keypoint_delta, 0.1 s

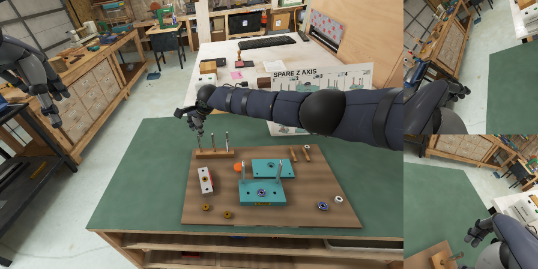R -82 480 594, 0 100 0, -50 0 86, 35, tips 15 22 124, 24 71 125, 6 72 125, -10 41 66, -22 39 59. L -287 149 300, 0 100 0, 44 0 -90, 96, tips 15 12 123, 21 -106 124, 4 -106 125, -13 -107 122, -28 -104 102. Base. Camera 646, -9 64 76, 99 13 0

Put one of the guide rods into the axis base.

R500519500495500508504500493t500504500i500497500m500496500r500500500l500501500 L500500500 B500500500
